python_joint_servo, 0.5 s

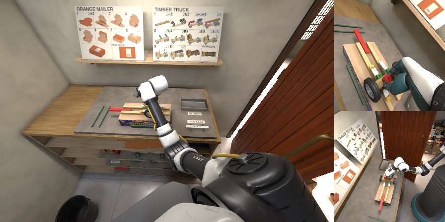R joints 32 3 96 0 -92 4, 572 -256 186, 0 0 -100, 100 -8 0, 9, tips 16 30 124, 15 63 125, 7 44 67, -10 41 59, -21 40 54. Torso joints 445. Base. Head -33 46. Camera 60 -46 689, 59 -37 -72, -54 -84 0
arm.servo_j([0.563, 0.051, 1.682, -0.001, -1.600, 0.062])
arm.gripper.move(0.009)
arm.move_thumb(0.016, 0.030, 0.124)
arm.move_index(0.015, 0.063, 0.125)
arm.move_middle(0.007, 0.044, 0.067)
arm.move_ring(-0.010, 0.041, 0.059)
arm.move_little(-0.021, 0.040, 0.054)
torso.move(0.445)
base.move(0.000, 0.000, 0.000)
head.move(-0.567, 0.800)

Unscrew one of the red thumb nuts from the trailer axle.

arm.servo_j([0.753, 0.282, 1.410, 0.827, -1.796, -0.861])
arm.gripper.move(0.000)
arm.move_thumb(0.016, 0.046, 0.119)
arm.move_index(0.018, 0.047, 0.120)
arm.move_middle(0.007, 0.044, 0.064)
arm.move_ring(-0.010, 0.042, 0.057)
arm.move_little(-0.021, 0.041, 0.051)
